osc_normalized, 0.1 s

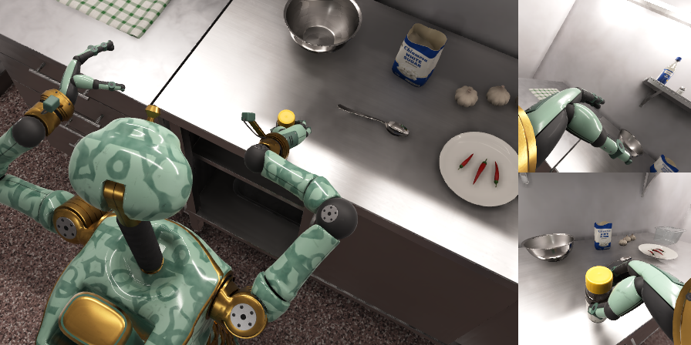R 495 -46 998, 50 45 -74, 67 -74 0, 36, tips 12 15 105, 18 63 105, 3 63 105. L 330 255 1214, 74 -67 -10, -67 -73 -8, 81, tips 13 10 103, 18 -89 104, 3 -89 105. Camera -155 -306 2114, 41 20 -89, 48 -88 2

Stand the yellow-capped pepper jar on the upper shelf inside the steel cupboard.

[-0.118, 0.100, -0.002, 0.011, 0.004, -0.035, 0.48, 0.000, 0.000, 0.000, 0.000, 0.000, 0.000, 0.000, 0.000, 0.000, -0.001, 0.002, 0.000, 0.000, 0.000, 0.000, -1.00, 0.000, 0.000, 0.000, 0.000, 0.000, 0.000, 0.000, 0.000, 0.000]
